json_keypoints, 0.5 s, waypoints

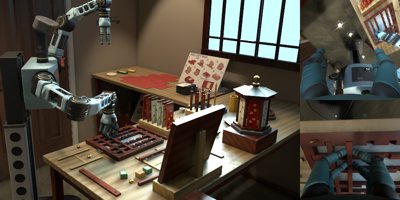R 390 -188 28, -1 -2 -100, 84 54 -2, 8, tips 19 -13 129, 19 11 129, -19 11 129, -19 -13 130. L 395 113 503, 0 0 -100, 0 -100 0, 112, tips 19 66 131, 19 -66 131, -19 -66 131, -19 66 131. Base. Camera 302 -1849 765, 18 94 -30, 98 -18 2
{"right": {"points": [391.4, -186.3, 147.6, 377.9, -196.0, 28.0, 401.5, -180.8, 27.3], "thumb": [18.8, -13.4, 129.5], "index": [18.6, 10.8, 129.1], "middle": [-18.6, 11.4, 129.1], "ring": [-18.6, -12.8, 129.7]}, "left": {"points": [395.6, 113.1, 623.5, 395.3, 47.4, 503.4, 395.4, 179.1, 503.5], "thumb": [18.6, 66.1, 131.0], "index": [18.6, -66.1, 131.0], "middle": [-18.6, -66.1, 131.0], "ring": [-18.6, 66.1, 131.0]}, "base": [0.0, 0.0, 0.000]}

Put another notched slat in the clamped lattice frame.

{"right": {"points": [390.3, -187.2, 143.6, 375.2, -197.8, 23.8, 404.2, -179.0, 23.5], "thumb": [18.8, -16.8, 129.6], "index": [18.6, 14.4, 129.3], "middle": [-18.6, 14.9, 129.4], "ring": [-18.6, -16.2, 130.0]}, "left": {"points": [395.6, 113.6, 623.5, 395.4, 47.8, 503.5, 395.6, 179.5, 503.5]}, "base": [0.1, 0.0, 0.000]}
